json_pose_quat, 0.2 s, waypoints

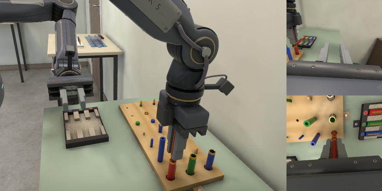R 558 -348 77, 0 0 -100, 0 -100 0, 14. L 371 -199 137, 0 -100 -1, -100 0 0, 26. Base. Camera 347 -657 374, 35 83 -43, 93 -36 6
{"right": {"position": [0.558, -0.348, 0.077], "rotation": [0.000, -1.000, 0.001, 0.000], "gripper": 0.014}, "left": {"position": [0.371, -0.199, 0.137], "rotation": [0.500, 0.500, -0.502, 0.498], "gripper": 0.026}, "base": [0.000, 0.000, 0.000]}

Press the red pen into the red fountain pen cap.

{"right": {"position": [0.558, -0.349, 0.066], "rotation": [0.000, -1.000, 0.001, -0.001], "gripper": 0.000}, "left": {"rotation": [0.500, 0.499, -0.502, 0.499]}}
